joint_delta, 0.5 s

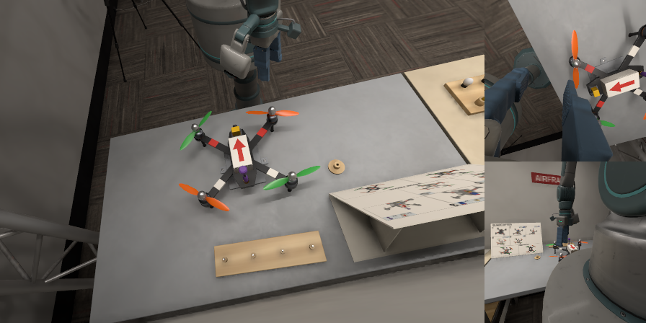R joints 14 26 134 -1 20 132, 403 -96 224, 0 -1 -100, 56 -83 1, 60. Torso joints 338. Base. Camera 846 -328 684, -45 10 -89, 45 89 -12

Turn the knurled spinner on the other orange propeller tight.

done
